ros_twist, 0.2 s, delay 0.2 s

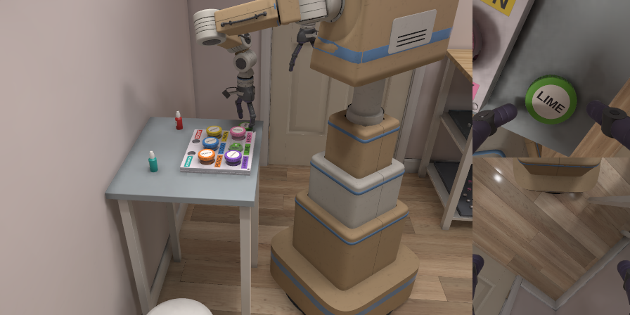R 360 -22 938, -2 0 -100, 0 100 0, 126, tips 0 -74 146, 0 74 147. L 291 315 809, 0 0 -100, 99 -13 0, 65, tips 0 41 141, 0 -40 142. Base. Camera -885 1088 1559, 71 -44 -54, -54 -84 -2

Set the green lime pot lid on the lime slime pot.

right_twist: {linear: {x: 0.000, y: 0.000, z: 0.000}, angular: {x: 0.00, y: 0.00, z: 0.00}}
right_gripper: {position: 0.126}
right_thumb: {thumb_x: 0.000, thumb_y: 0.000, thumb_z: 0.000}
right_index: {index_x: 0.000, index_y: 0.000, index_z: 0.000}
left_twist: {linear: {x: 0.003, y: 0.000, z: -0.043}, angular: {x: -0.01, y: -0.03, z: 0.00}}
left_gripper: {position: 0.058}
left_thumb: {thumb_x: 0.000, thumb_y: 0.000, thumb_z: 0.000}
left_index: {index_x: 0.000, index_y: 0.003, index_z: -0.006}
cmd_vel: {linear: {x: 0.000, y: 0.000}, angular: {z: 0.00}}
